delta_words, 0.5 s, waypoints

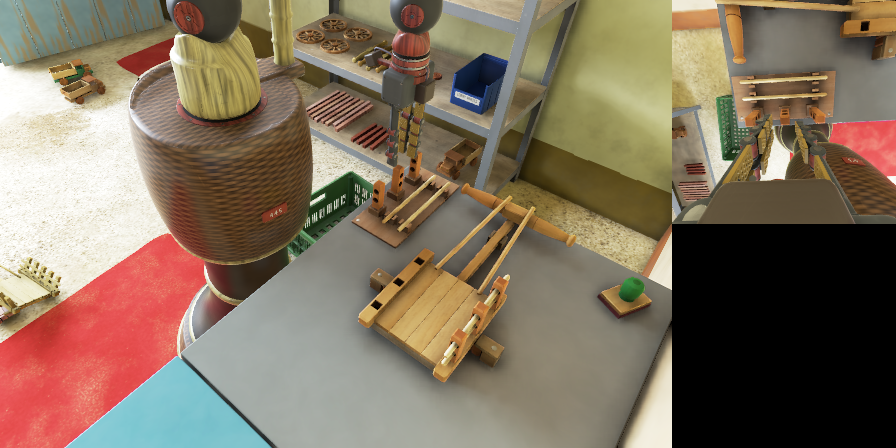R 129 566 770, 1 100 0, -66 1 -75, 36. Base. Camera 689, 0 71 71, 100 0 0

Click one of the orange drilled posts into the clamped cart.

R right 1 down 9 tipaway 0 B500500500
